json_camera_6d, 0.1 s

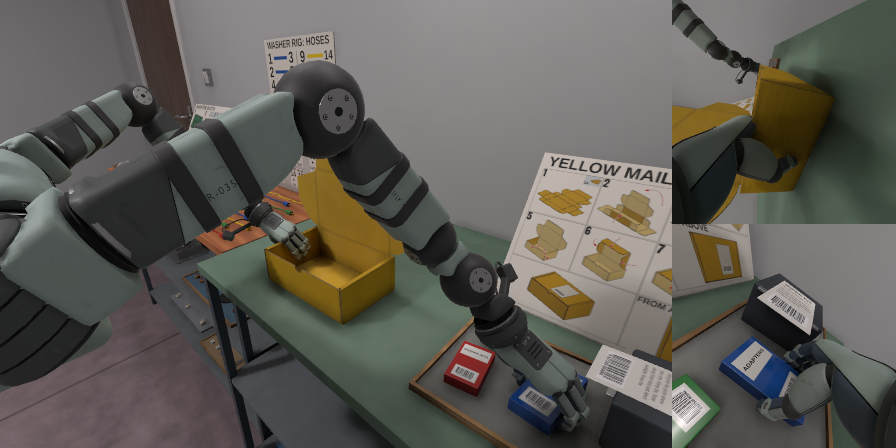R 287 234 514, 27 80 54, 61 29 -74, 53, tips 13 7 104, 17 72 105, 3 72 105, -10 72 102. L -94 76 910, 50 72 49, -63 -8 77, 3, tips 11 -34 102, 17 -49 105, 3 -50 105, -11 -52 102. Base. Camera 1317, -6 -91 -41
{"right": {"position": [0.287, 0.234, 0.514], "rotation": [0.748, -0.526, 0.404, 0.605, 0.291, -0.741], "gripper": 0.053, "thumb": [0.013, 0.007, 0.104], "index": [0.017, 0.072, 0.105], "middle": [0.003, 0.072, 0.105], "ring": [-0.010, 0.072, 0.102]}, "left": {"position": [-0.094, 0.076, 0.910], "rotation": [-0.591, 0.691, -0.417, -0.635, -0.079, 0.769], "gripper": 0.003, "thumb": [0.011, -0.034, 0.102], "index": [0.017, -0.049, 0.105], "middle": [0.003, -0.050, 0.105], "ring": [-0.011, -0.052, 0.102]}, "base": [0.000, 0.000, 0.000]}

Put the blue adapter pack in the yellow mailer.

{"right": {"position": [0.288, 0.234, 0.516], "rotation": [0.749, -0.524, 0.406, 0.605, 0.291, -0.741], "gripper": 0.037, "thumb": [0.013, 0.016, 0.104], "index": [0.017, 0.069, 0.105], "middle": [0.003, 0.071, 0.105], "ring": [-0.010, 0.068, 0.102]}, "left": {"position": [-0.094, 0.092, 0.919], "rotation": [-0.598, 0.682, -0.421, -0.639, -0.089, 0.764], "gripper": 0.000, "thumb": [0.019, -0.070, 0.077], "index": [0.017, -0.026, 0.092], "middle": [0.004, -0.037, 0.099], "ring": [-0.010, -0.045, 0.100]}, "base": [0.000, 0.000, 0.000]}
